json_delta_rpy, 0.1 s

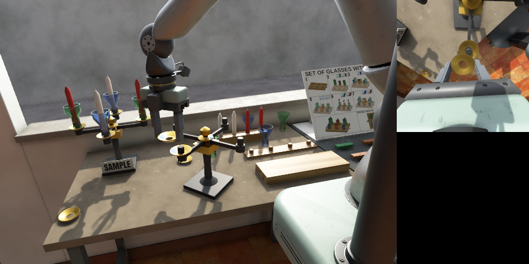R 313 401 233, 0 1 -100, -64 -77 -1, 56. Base. Camera -282 416 488, 91 -14 -40, -18 -98 -7

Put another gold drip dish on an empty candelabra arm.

{"arm": {"position": {"x": 0.4, "y": -26.0, "z": 2.3}, "grip": 0.42}}
